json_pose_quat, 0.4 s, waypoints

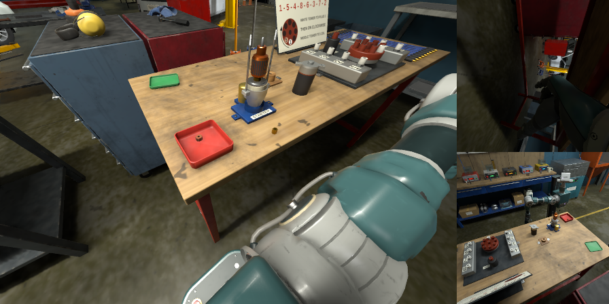R 44 -611 567, 3 -78 -63, 100 5 -1, 72, tips 15 -13 123, 15 106 124, 6 44 74, -10 40 66, -22 39 60. Base. Head -38 50. Camera 110 -52 1150, 51 -39 -77, -62 -79 0
{"arm": {"position": [0.044, -0.611, 0.567], "rotation": [0.310, 0.620, 0.655, -0.300], "gripper": 0.072, "thumb": [0.015, -0.013, 0.123], "index": [0.015, 0.106, 0.124], "middle": [0.006, 0.044, 0.074], "ring": [-0.010, 0.040, 0.066], "little": [-0.022, 0.039, 0.060]}, "base": [0.000, 0.000, 0.000], "head": [-0.664, 0.874]}

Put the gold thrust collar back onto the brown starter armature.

{"arm": {"position": [0.043, -0.612, 0.466]}, "head": [-0.661, 0.873]}
